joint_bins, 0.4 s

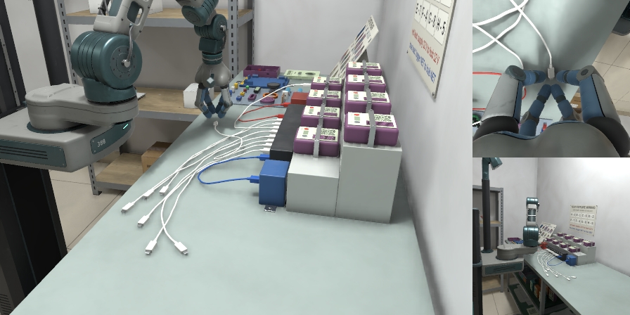R joints 6 -76 26 114 -5 33 -77, 334 358 850, -3 14 -99, -86 49 10, 18, tips 0 -26 157, 26 0 157, 0 11 158, -11 0 158. Torso joints 571. Base. Camera 743 -795 1276, -26 86 -44, 96 28 -1

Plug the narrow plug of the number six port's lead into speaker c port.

127 130 137 127 127 121 126 24 128 128 128 128 128 128 128 128 128 128 128 128 128 128 128 128
